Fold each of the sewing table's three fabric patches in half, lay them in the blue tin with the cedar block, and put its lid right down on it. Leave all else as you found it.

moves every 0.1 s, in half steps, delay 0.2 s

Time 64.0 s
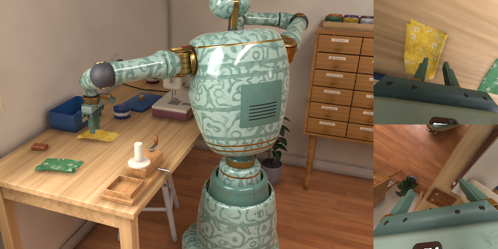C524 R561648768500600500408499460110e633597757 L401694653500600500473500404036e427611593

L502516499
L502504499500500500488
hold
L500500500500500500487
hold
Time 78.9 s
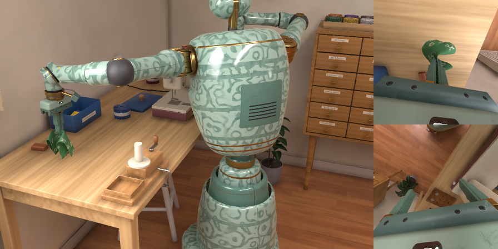C524 R561648768500600500408500460110e633597757 L381668612499600500441499419002e443603577

L524498614502556499500e461514531
L524500614502556499500
L523498617500554500500
L523498612500554500500
L526498613502554499500
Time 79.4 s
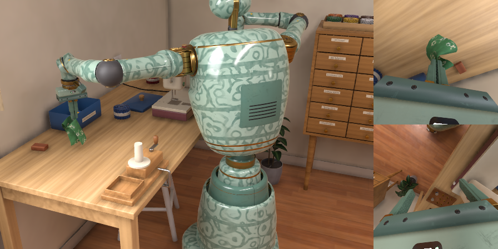C524 R561648768500600500408500460110e633597757 L387668639500600500411500454002e435605584

L526498613502554499500
L524498611500554500500
L523498612500554500500
L522498608500552500500
L521500599503548501500
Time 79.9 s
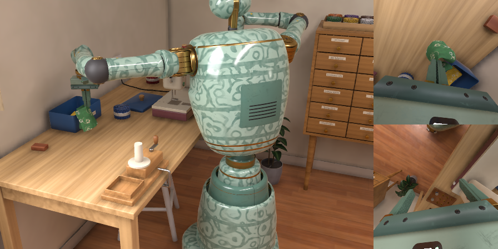C524 R561648768500600500408500460110e633597757 L394668670500600499400500503002e422608601

L517500575503538501500
L511498548501524502500
L506498523500512500500
hold
hold
